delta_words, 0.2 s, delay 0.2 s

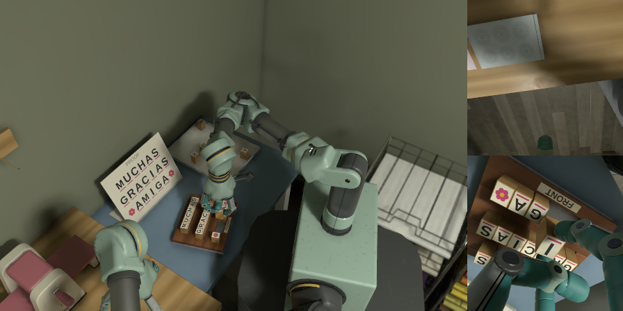R -42 1060 773, 0 100 0, -22 0 -97, 29, tips 0 27 106, 17 8 148, -18 10 147. L -203 913 411, 0 100 0, 23 0 97, 142, tips 0 82 147, 71 -41 147, -71 -41 147. Base. Camera 1161, 0 73 68, 100 0 0

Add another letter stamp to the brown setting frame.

R right 1 near 5 cw 1 close 15t500500500i490499497m510499496 L right 0 tipaway 0 B500500500
